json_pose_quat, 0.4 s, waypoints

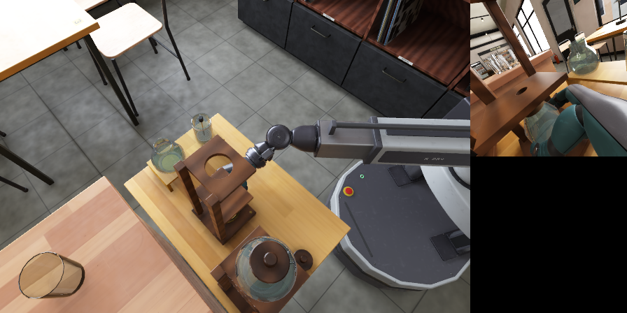R 790 -99 58, 43 79 -45, 87 -49 -3, 64, tips 16 5 123, 24 84 123, 6 83 123, -8 29 64, -17 31 56. Base. Camera 817 157 789, -11 -46 -88, -96 27 -2
{"arm": {"position": [0.790, -0.099, 0.058], "rotation": [0.276, -0.739, -0.422, -0.447], "gripper": 0.064, "thumb": [0.016, 0.005, 0.123], "index": [0.024, 0.084, 0.123], "middle": [0.006, 0.083, 0.123], "ring": [-0.008, 0.029, 0.064], "little": [-0.017, 0.031, 0.056]}, "base": [0.000, 0.000, 0.000]}

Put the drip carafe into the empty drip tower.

{"arm": {"position": [0.790, -0.098, 0.055], "rotation": [0.272, -0.739, -0.425, -0.447], "gripper": 0.049, "thumb": [0.018, 0.025, 0.121], "index": [0.023, 0.073, 0.123], "middle": [0.006, 0.074, 0.122], "ring": [-0.008, 0.029, 0.062], "little": [-0.017, 0.031, 0.057]}}
